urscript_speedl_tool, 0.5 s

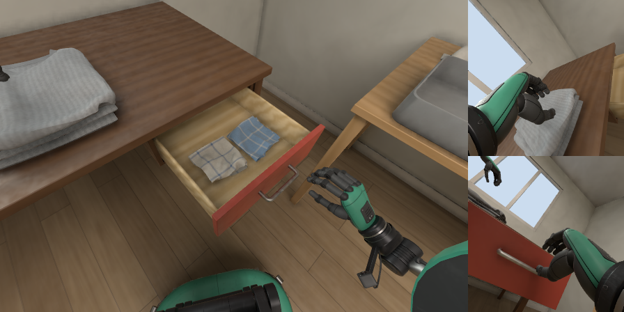R 224 436 211, -61 42 67, -29 -91 31, 40, tips 15 20 124, 21 74 125, 4 74 125, -12 75 122, -28 77 109. L -356 199 242, 7 85 52, -13 53 -84, 35, tips 15 -22 125, 21 -72 125, 4 -72 125, -12 -73 121, -28 -74 109. Base. Head -12 42. Camera 1184, 4 82 56, 100 -5 0

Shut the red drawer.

speedl(in_tool([0.078, -0.040, 0.029, -0.02, -0.01, 0.01]), a=5) # right
rq_move(149) # right
set_thumb([0.000, 0.000, 0.000]) # right
set_index([0.000, 0.000, 0.000]) # right
set_middle([0.000, 0.000, 0.000]) # right
set_ring([0.000, 0.000, 0.000]) # right
set_little([0.000, 0.000, 0.000]) # right
speedl(in_tool([0.000, 0.000, 0.000, 0.00, 0.00, 0.00]), a=5) # left
rq_move(160) # left
set_thumb([0.000, 0.000, 0.000]) # left
set_index([0.000, 0.000, 0.000]) # left
set_middle([0.000, 0.000, 0.000]) # left
set_ring([0.000, 0.000, 0.000]) # left
set_little([0.000, 0.000, 0.000]) # left
set_base([0.000, 0.000, 0.000])
set_head([0.00, 0.00])
